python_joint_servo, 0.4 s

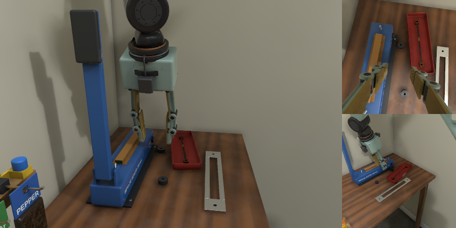R joints 7 47 100 -33 35 -70, 827 -211 115, 1 -32 -95, -100 0 -1, 64. Torso joints 160. Camera 692 451 400, 13 -94 -32, -99 -14 1
arm.servo_j([0.131, 0.812, 1.744, -0.575, 0.608, -1.218])
arm.gripper.move(0.064)
torso.move(0.160)

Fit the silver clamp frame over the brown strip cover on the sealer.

arm.servo_j([0.133, 0.780, 1.948, -0.725, 0.482, -1.043])
